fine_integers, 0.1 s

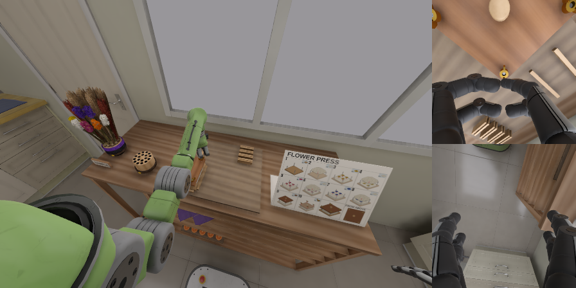R 237 -553 153, 0 0 -100, 98 22 0, 126, tips 18 -74 147, 18 74 147, -18 74 147, -18 -74 147. L 622 242 134, 0 0 -100, 77 64 0, 0, tips 0 2 146, 18 -13 110, -18 -11 109, -18 11 109. Base. Camera 113 20 752, 69 18 -70, 25 -97 0
23650,-55266,15293,-19613,-24538,2,12610,1842,-7385,14667,1842,7367,14672,-1842,7368,14672,-1842,-7368,14672,62216,24246,13374,-13246,-28457,19,0,-4,191,14627,1842,-1266,10986,-1842,-1110,10895,-1842,1090,10882,0,0,0

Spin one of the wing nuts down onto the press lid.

23659,-55261,15292,-19614,-24539,-4,12610,1842,-7381,14668,1842,7362,14674,-1842,7362,14675,-1842,-7362,14675,62223,23900,13239,-13406,-28418,-978,0,-10,115,14616,1842,-1201,10912,-1842,-1138,10882,-1842,1118,10869,14,-4,0
